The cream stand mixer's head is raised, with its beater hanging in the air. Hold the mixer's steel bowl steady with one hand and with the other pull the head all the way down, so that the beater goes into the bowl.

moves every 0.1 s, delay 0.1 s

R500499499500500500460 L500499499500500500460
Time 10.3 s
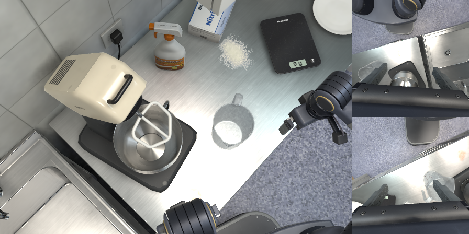C574 R584745322500600500410500456110e639689267 L505716255500600500410500456110e532685187

R497500500500499501460 L499498501501501502460
R491500502501497503460 L498496504501503504460
R482501505501495505460 L497493510502506507500
R472502509501493508460 L494491516503509511500
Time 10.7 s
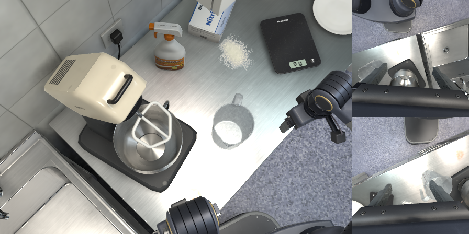C574 R578745324495600500413495451070e637689268 L504714258492600502408494462093e532685188

R467502511502492510460 L492489520504511513460
R466502510502492510471 L492488521504511513460
R466502510502491510500 L492488520504511513463
R466502510502491510500 L492488520504511514500
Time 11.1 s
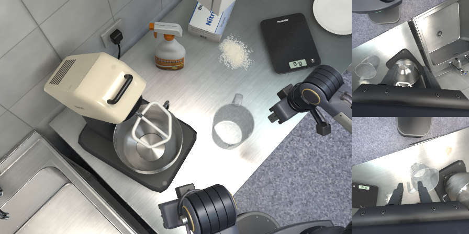C574 R563747330480598501422484439033e632691274 L500709268474596510406476477035e535684192

R466502510502491510500 L492487521505511514500
R466502510502492510500 L492488521505511514500
R466503510502492510500 L491488521504511514500
R465503509502491510500 L491488522504511514500
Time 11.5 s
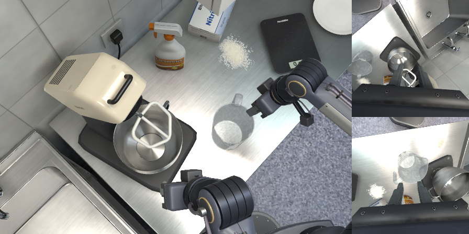C574 R550748334467594500432476431033e627694280 L497704276459589521409460489034e539684195

R466502509502491510500 L492488522504511513500
R466502509502491510500 L493488521504511513500
R466503509502491510500 L492487521505511514500
R466503508502491510500 L492488522505512514500
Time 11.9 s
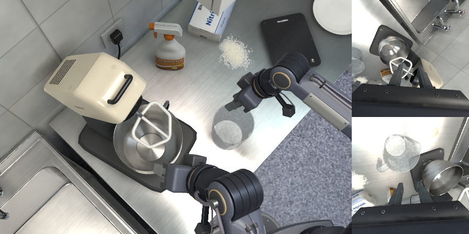C574 R533749339452588496448469421033e620698288 L492699288445576535419441502034e541684196

R466503507502492510500 L492488522504512514500e497500500
R466503508502492511500 L492489522504511514500e496500500
R465503508501491511500 L491489522505511513500
R466503507501491510500 L492489522505511513500
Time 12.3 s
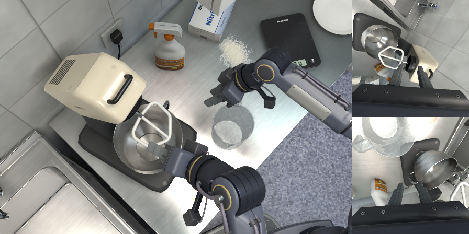C574 R519751342442581492462464415033e614705296 L489694297439563548432427510034e539684196

R466504506502491510500 L492490522504511514500
R467505506502492510500 L492490522504511514500
R467506505502492510500 L491491522504511513500
R466506504502491510500 L490493522504511513500
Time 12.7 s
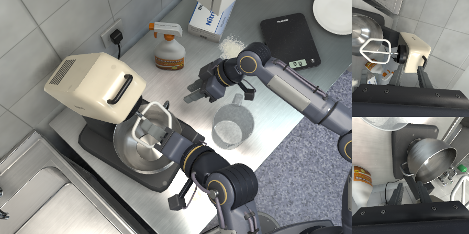C574 R503754345431571484481462409033e605714303 L484690308437545563453413515034e538684197

R467507503502491510500 L491495520504511514500
R470509501502492509500 L491496519505511513500
R476508499502494508500 L492497515504509510500
R484506497501496506500 L495499509502506507500
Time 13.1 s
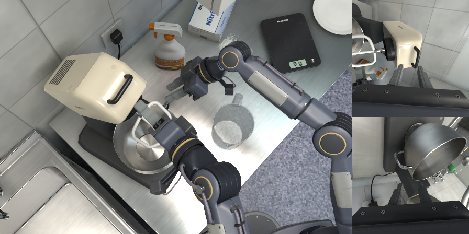C574 R490758346425562478496463407033e595725308 L480689316440531574471406516034e536684198

R493503497 L498500504501503504500
R499500498500499501500
hold
hold
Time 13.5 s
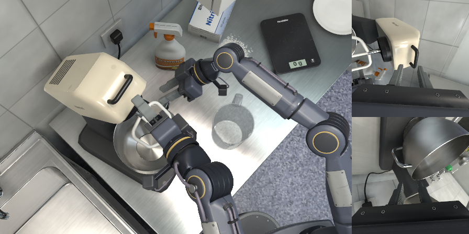C574 R489758346424561477498463407033e594727309 L480689317441529575473405516034e536684198

hold
hold
hold
R501499498 L501498498
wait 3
R498501497 L498498500
R494504495 L495497503
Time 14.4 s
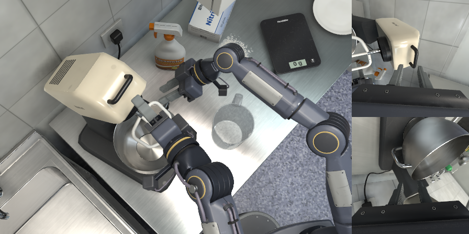C574 R489758345424561477498463407033e594727309 L480689317441529575473405516034e536684199

R490508493 L491497507
R487510493 L489497510
R486512493 L488499511
R487512494 L488500512
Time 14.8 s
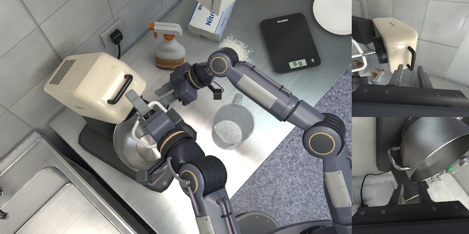C574 R484762343424561477498463407033e590729308 L475688321441530575473405516034e534684204

R489511494 L490501511
R491510495 L493501509
R494507497 L496501505
R496504498 L497501503
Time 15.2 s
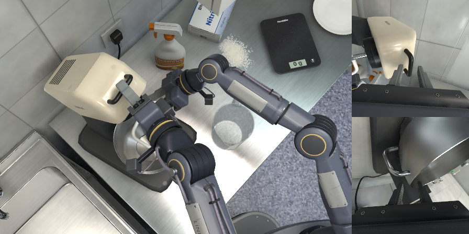C574 R479767341424561477498462407033e587732308 L471689326440530575473405516034e533685210

hold
hold
hold
hold
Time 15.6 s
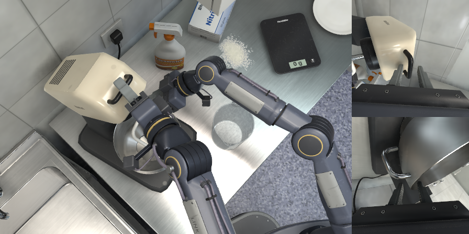C574 R479768341424561477498463407033e587732308 L470689327441529575473405516034e533685210

hold
R501499499500500500476 L501499499500500500475
R501500499
R500500498
L501500499
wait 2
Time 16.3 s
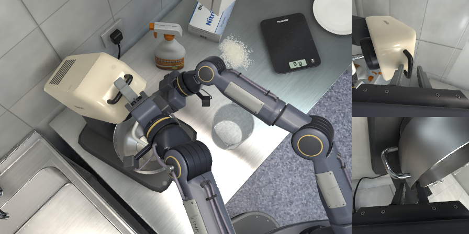C574 R478768341424561477498463407011e587732308 L470690327441530575473405516011e533685210

R501499499
hold
R501499499500500501497 L500498499501500500497
L500498499501500500506
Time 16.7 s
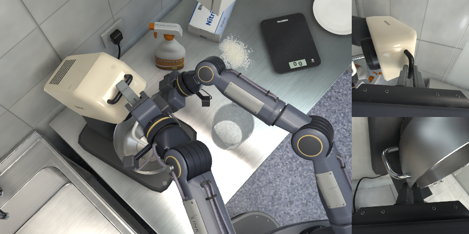C574 R478768341424561477498463407011e587732308 L470690327441530575473405517011e533685210

hold
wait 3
R500499498499500500500
hold
hold
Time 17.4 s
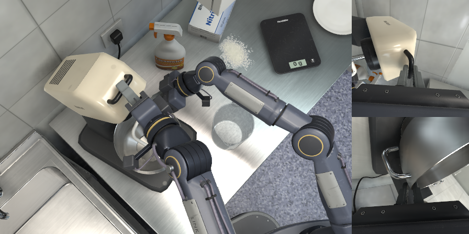C574 R478768341424561477498464407011e586732308 L470690327441530575473405517011e533685210

hold
L505501497
L510505494500500498500
L518512489499500496500e503498488
L525518485498500495500e504498483
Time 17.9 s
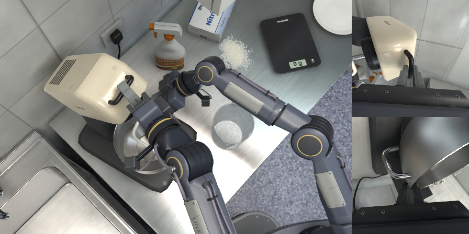C574 R478768341424561477498463407011e587732308 L473692325441531574473405517011e534685208

L529525482498500493500
L531531480497500492500
L530534481496500492500
R501499499 L528537482496500492500
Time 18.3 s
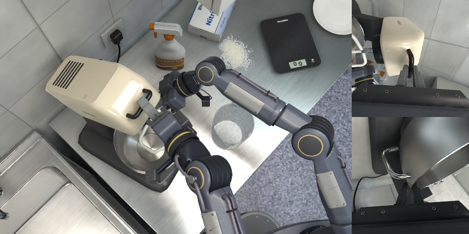C574 R478768341424561478498464407011e587732308 L486703318443538573465409521011e538684199

L525540484496500492500
L523542485496500492500
L520543487495500492500
L517545488495500492500
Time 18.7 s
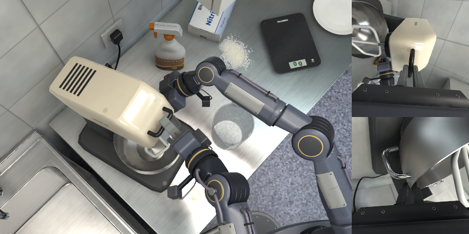C574 R478768341424561478498464407011e586732308 L495717312447546571458413524011e543685193

L515544490495500493500e502500499
L511541492495500494500
L508535493495500495500
L506530495496500496500
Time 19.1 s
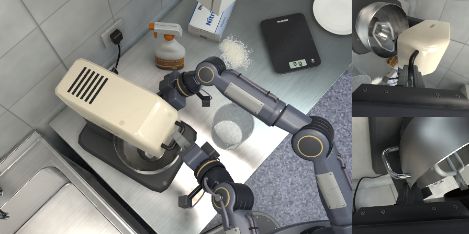C574 R478768341424561478498464407011e586732308 L501734309452553570450418528011e545685193

L504522496496499498500
L502515497496499499500
L501509498
L500506498497500500500
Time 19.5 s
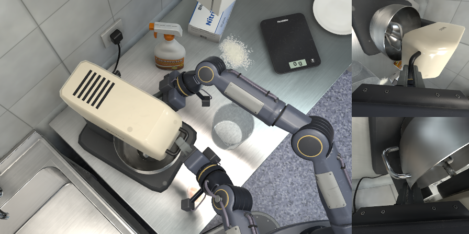C574 R478768341424561477498463407011e586732308 L503743308454557568447421530011e547685195

hold
hold
R501499499499500500519 L500502498498500500519
L501501498
L501500497499500500500
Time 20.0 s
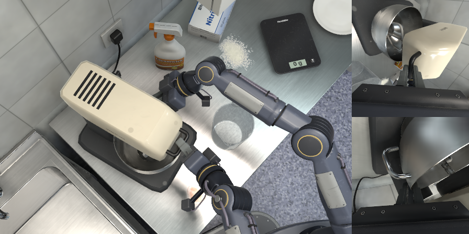C574 R478768341424561477498463407019e586732308 L503743308454557568447421530011e547685195

hold
L501498498500500500500
R502498499 L502497498
R504496500 L503496496
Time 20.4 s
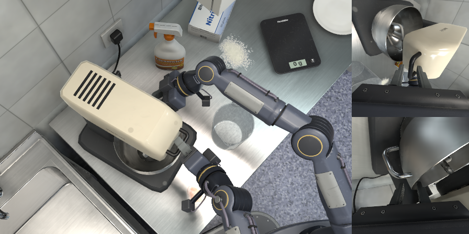C574 R479768341424561477498463407030e587732308 L503742307454557568447421530030e547685194

R508493501 L504494494
R514488504 L507491489
R520484507 L510488485
R523483509 L511486483
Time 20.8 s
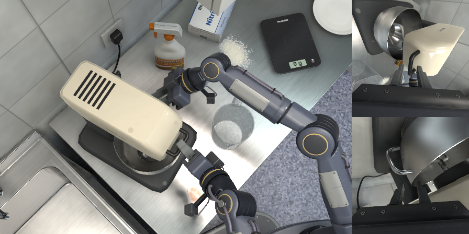C574 R484764343424561477498463407030e591729309 L506739303454557568447421530030e545685188

R524482512 L512486482
R523484514 L512486483
R520486512 L510487484
R516490509 L508490488
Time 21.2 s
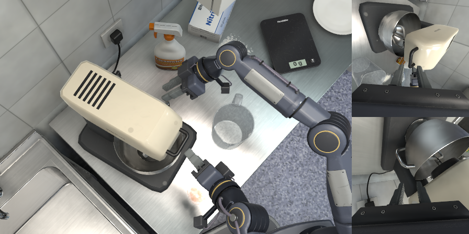C574 R494756349424561477498463407030e596727310 L511733296454557568447421530030e544687179

R511493506 L505494492
L502497496
R501499500
R500499499
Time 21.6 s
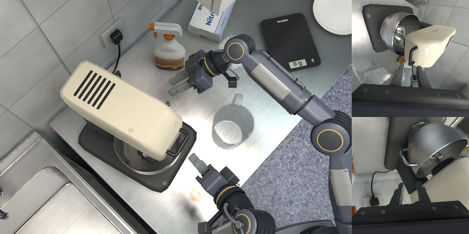C574 R496755351424561477498463407030e597727310 L512732294454557568447421530030e544687177

L501499498
hold
hold
hold
hold
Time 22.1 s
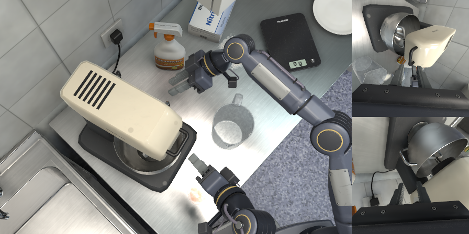C574 R496755350424561477498463407030e597727310 L512732294454557568447421530030e544687177

hold
hold
hold
hold
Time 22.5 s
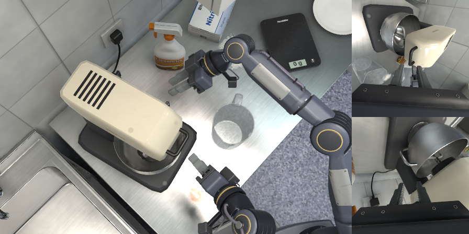C574 R496755350424561477498463407030e597727310 L512732294454557568447421530030e544687177

hold
hold
hold
hold
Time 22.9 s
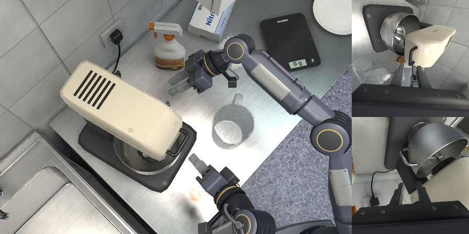C574 R496755350424561477498463407030e597727310 L512732294454557568447421530030e544687177

done
